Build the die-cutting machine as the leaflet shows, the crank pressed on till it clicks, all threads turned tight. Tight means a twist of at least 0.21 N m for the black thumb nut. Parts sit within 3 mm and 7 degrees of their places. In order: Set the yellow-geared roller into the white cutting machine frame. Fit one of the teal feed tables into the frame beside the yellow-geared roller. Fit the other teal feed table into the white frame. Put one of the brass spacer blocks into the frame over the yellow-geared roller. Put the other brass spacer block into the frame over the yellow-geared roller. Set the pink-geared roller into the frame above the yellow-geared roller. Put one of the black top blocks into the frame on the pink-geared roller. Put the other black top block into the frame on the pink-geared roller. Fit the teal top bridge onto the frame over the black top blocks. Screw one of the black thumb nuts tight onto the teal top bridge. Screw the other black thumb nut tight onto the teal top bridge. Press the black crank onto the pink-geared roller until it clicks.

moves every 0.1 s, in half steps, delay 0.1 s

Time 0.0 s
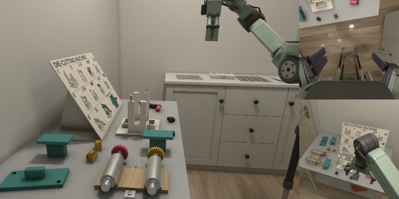C516 R562504477500600500522500598120e623478533

hold
B502502500
B507507500
B513514500
B519521500
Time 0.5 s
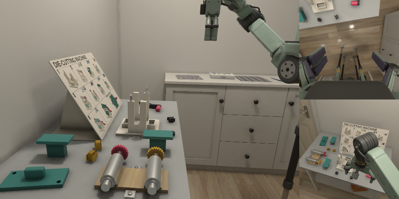C516 R558504475500600500522500598120e620478531

B525528501
B530532501
B533535500
B535538500
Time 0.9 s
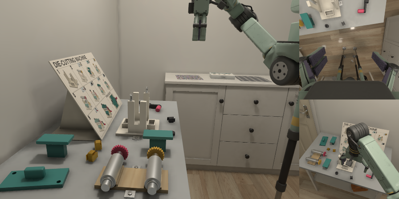C516 R543504464500600500522500598120e604478520

B536540500
B535539501
B534537501
B532534500
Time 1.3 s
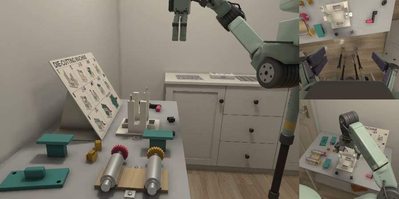C516 R524504451500600500522500598120e585478507

B528530500
B523525500
B518519500
B511512500
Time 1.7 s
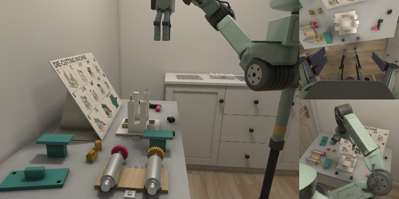C516 R511504442500600500522500598120e572478498

B504505501
hold
hold
hold
